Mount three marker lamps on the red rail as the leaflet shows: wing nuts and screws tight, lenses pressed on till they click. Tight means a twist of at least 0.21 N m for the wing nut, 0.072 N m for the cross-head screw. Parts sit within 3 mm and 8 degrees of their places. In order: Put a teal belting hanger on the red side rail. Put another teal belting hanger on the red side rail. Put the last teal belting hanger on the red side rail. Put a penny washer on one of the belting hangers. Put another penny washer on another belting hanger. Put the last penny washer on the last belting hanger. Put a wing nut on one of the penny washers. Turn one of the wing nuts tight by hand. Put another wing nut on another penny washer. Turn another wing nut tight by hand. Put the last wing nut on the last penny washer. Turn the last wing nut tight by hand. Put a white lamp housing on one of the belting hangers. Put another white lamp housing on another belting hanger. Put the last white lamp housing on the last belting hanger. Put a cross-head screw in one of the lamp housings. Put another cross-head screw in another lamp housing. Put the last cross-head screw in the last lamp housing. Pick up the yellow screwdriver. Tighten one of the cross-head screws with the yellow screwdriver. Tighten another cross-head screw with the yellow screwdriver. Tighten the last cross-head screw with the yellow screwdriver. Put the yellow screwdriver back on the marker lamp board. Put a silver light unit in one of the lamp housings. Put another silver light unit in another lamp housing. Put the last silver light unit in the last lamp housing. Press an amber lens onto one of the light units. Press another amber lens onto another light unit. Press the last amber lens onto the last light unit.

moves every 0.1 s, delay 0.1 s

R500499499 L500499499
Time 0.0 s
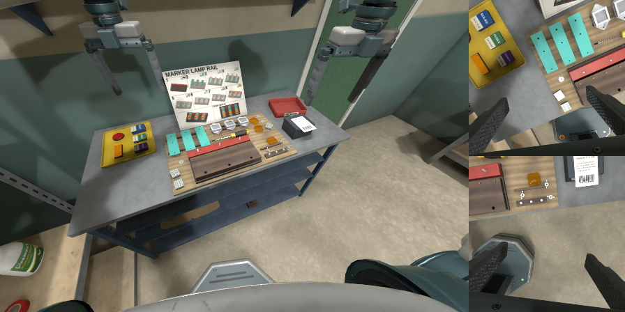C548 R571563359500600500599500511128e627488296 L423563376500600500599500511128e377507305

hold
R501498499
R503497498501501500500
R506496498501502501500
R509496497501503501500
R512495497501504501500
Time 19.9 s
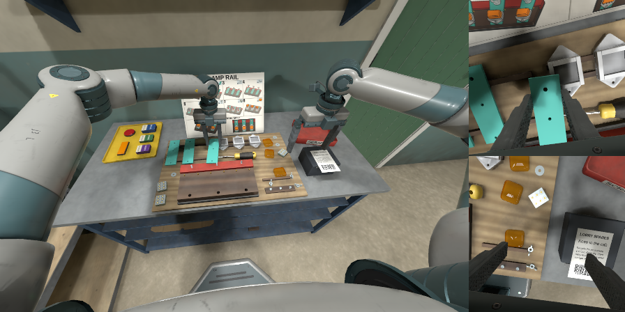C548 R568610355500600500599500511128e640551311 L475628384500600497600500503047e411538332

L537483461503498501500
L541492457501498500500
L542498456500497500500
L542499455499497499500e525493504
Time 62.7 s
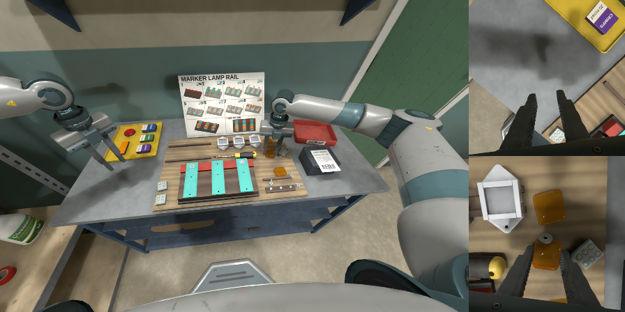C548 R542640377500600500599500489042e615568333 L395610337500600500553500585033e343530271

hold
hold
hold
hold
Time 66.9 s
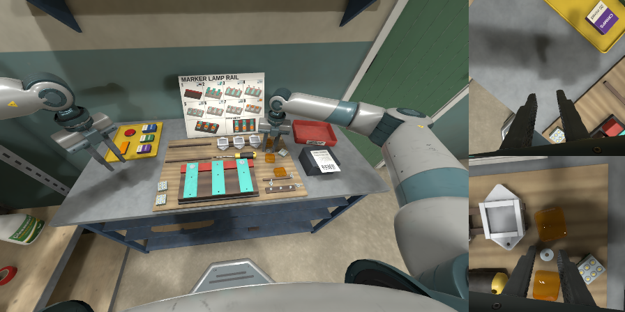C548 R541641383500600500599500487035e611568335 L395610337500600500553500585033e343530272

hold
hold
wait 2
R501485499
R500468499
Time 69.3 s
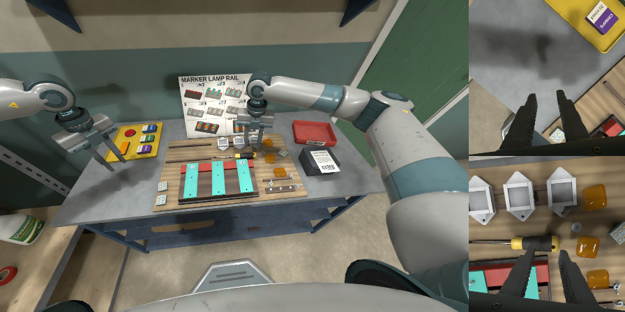C548 R519623372500600500599500487039e598560342 L395611337500600500553500585033e343530271

R524498512500489500497
R536500518500484500500
R539504519500482500500
R533512515500486500500
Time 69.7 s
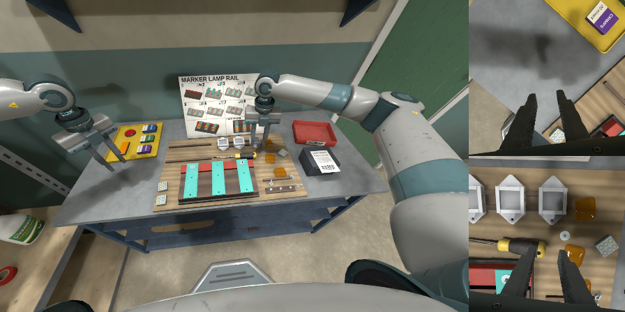C548 R529623378500600500600500504036e605560339 L395611337500600500553500585033e343530271

R522520510500492500500
R512526505
R505529501
R501528500
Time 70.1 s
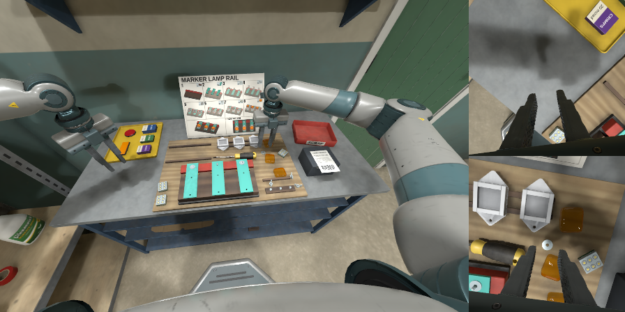C548 R535631380500600499599500511036e608563337 L395611337500600500553500585033e342530271

R500526499
R500516499
R501507499
Re499497501
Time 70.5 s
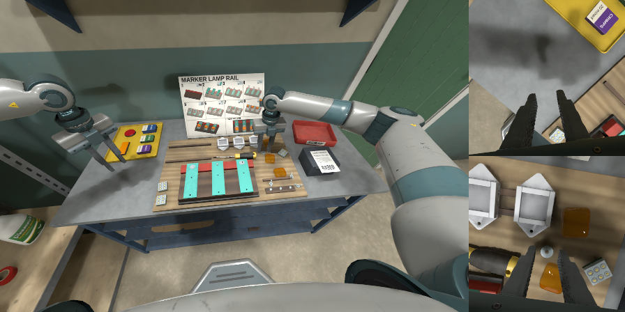C548 R535639380500600500599500511036e607568337 L395611337500600500553500585033e343530271

hold
hold
hold
R500503499
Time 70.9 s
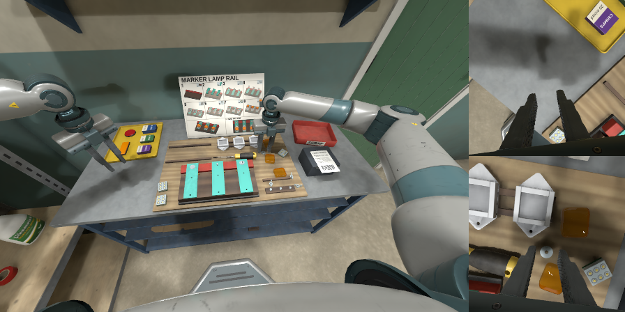C548 R535639380500600500599500511036e608568337 L395611337500600500553500585033e343531271

R500507499
R500509499
R500507500
hold
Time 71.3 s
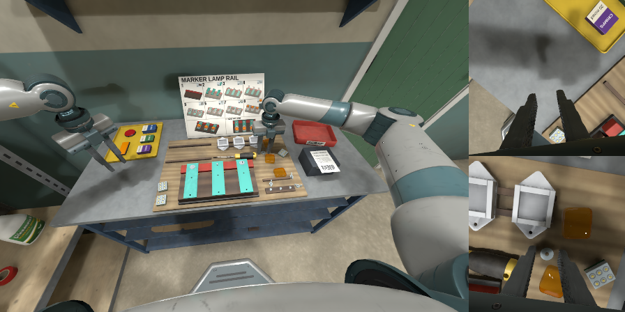C548 R535642380500600500599500511036e607569337 L395611337500600500553500585033e343530271

hold
hold
R500501499500501500481
hold
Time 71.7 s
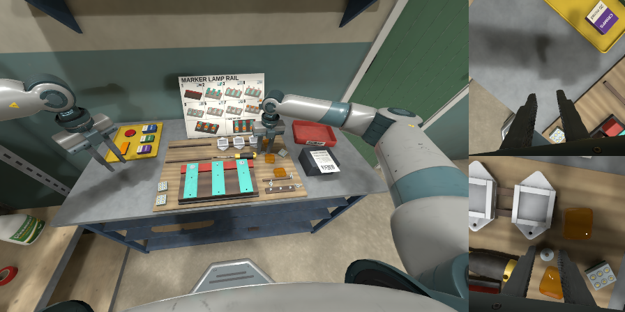C548 R534642381500600500599500511025e607569337 L395611337500600500553500585033e343531272

R501501499
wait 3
R501486499
R500471499
R496454497
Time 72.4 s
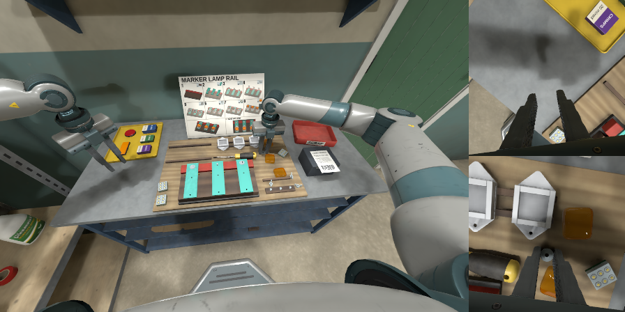C548 R535641380500600500599500510020e607569337 L395611337500600500553500585033e343530272

R490450493
R475461486
R460477479e475489513
R451491474
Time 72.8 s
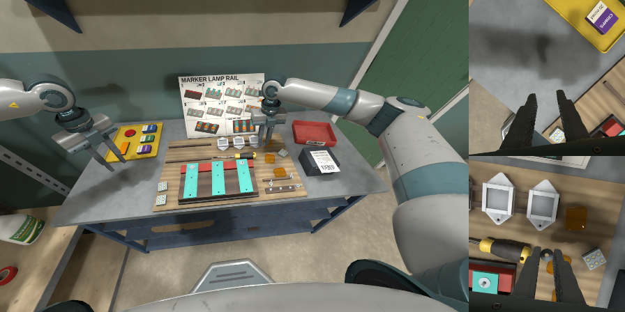C548 R530625379500600500599500510020e606562339 L395611337500600500553500585033e342530272

R448496472
R448498471
R448499471
R448499472
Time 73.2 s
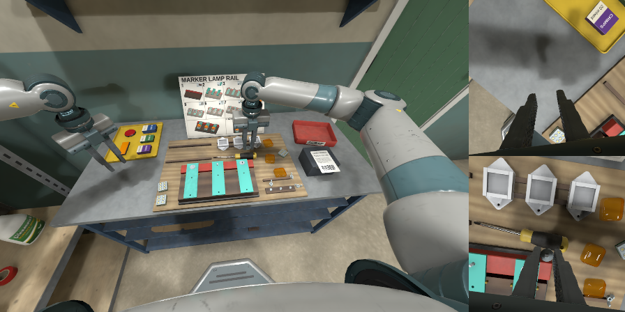C548 R512623369501600500599499510020e593561344 L395611337500600500553500585033e343530271

R448499472e454500511
R448499472
R451501473
R463508479
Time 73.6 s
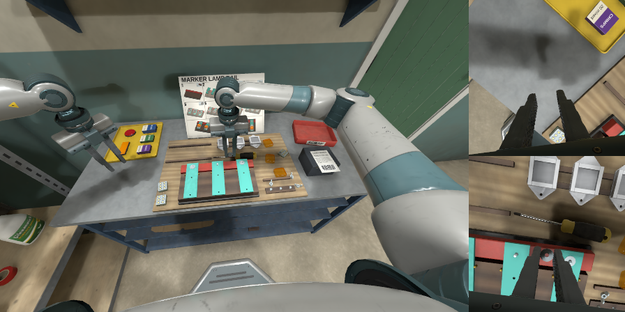C548 R492623359501600500599499510020e576561348 L395611337500600500553500585033e343530271

R477515487
R490513494
R497506497
hold
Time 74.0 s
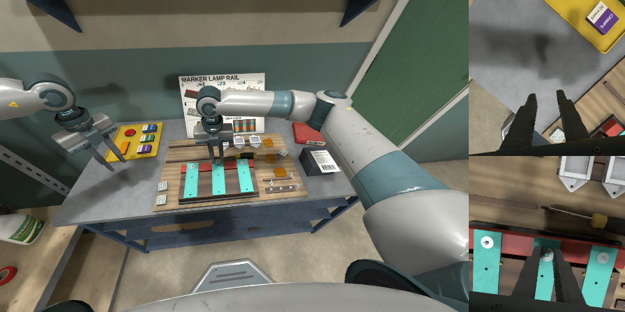C548 R482627353501600500599499510020e567564349 L395611337500600500553500585033e343530272

hold
hold
hold
R501500500
R501501500
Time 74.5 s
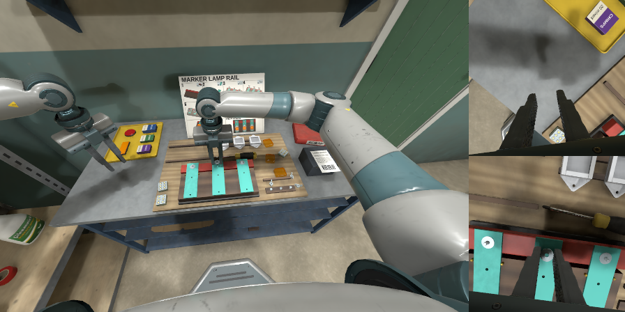C548 R481627353500600500599500510020e566564349 L395611337500600500553500585033e343530271

R501503500
R501504499
R501504499
R501504499
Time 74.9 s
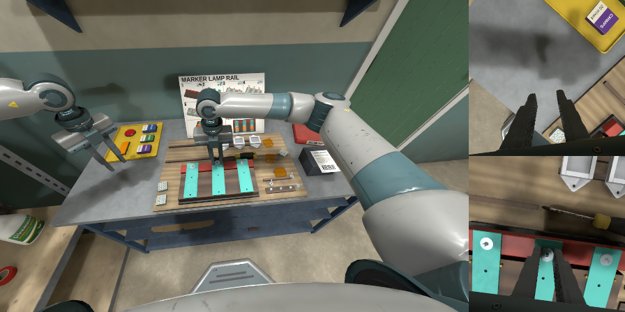C548 R481628353500600500599500510020e566565349 L395611337500600500553500585033e343530272

R501504499
R501505499
R501505499
R501504499
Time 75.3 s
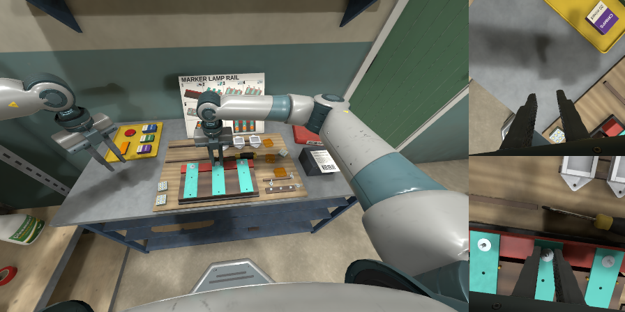C548 R482630353500600500599500510020e566566349 L395611337500600500553500585033e343530272

R501502499
R501501499
hold
hold
R501501499500500500512
